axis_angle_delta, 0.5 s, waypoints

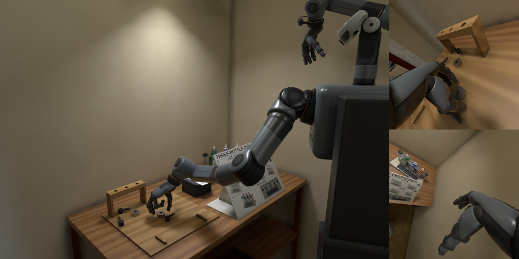R 387 117 691, -7 -39 -92, 89 39 -23, 96, tips 17 -13 122, 29 106 123, 6 107 125, -18 107 121. L 19 729 44, -1 -1 -100, 52 -85 0, 49, tips 16 -14 124, 27 -79 125, 6 -80 124, -13 -40 66. Base. Camera -967 268 653, 93 29 -23, 29 -96 -1

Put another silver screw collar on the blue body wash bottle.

right thumb: 0.0 0.0 0.0; index: 0.0 0.0 0.0; middle: 0.0 0.0 0.0; ring: 0.0 0.0 0.0
left position: 0.0 0.0 -2.1; rotation: 0.83 0.48 -0.27 0.1; gripper: 4.9; thumb: 0.0 -0.1 0.0; index: 0.0 0.0 0.0; middle: 0.0 0.0 0.0; ring: 0.0 -0.1 -0.1
base: 0.0 0.0 0.0
